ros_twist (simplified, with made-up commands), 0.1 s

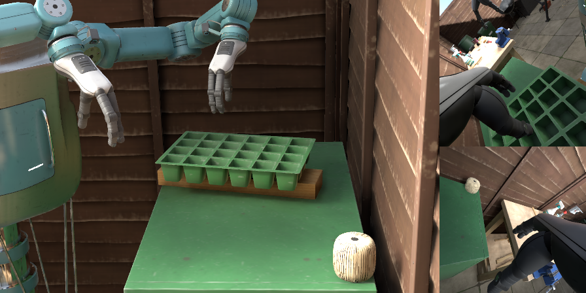R 486 24 1170, 0 0 -100, 100 0 0, 96, tips 15 -12 123, 21 106 124, 4 106 125. L 360 423 1105, 1 1 -100, -52 85 0, 70, tips 15 -5 125, 21 -90 126, 4 -89 125. Camera 1583 -609 1594, -72 60 -35, 65 76 -4

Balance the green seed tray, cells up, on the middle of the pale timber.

right_twist: {linear: {x: 0.000, y: 0.000, z: 0.000}, angular: {x: 0.00, y: 0.00, z: 0.00}}
right_gripper: {position: 0.096}
right_thumb: {thumb_x: 0.000, thumb_y: 0.000, thumb_z: 0.000}
right_index: {index_x: 0.000, index_y: 0.000, index_z: 0.000}
right_middle: {middle_x: 0.000, middle_y: 0.000, middle_z: 0.000}
left_twist: {linear: {x: -0.006, y: 0.004, z: 0.005}, angular: {x: 0.00, y: 0.00, z: 0.00}}
left_gripper: {position: 0.080}
left_thumb: {thumb_x: 0.000, thumb_y: 0.000, thumb_z: 0.000}
left_index: {index_x: 0.000, index_y: 0.000, index_z: 0.000}
left_middle: {middle_x: 0.000, middle_y: 0.000, middle_z: 0.000}
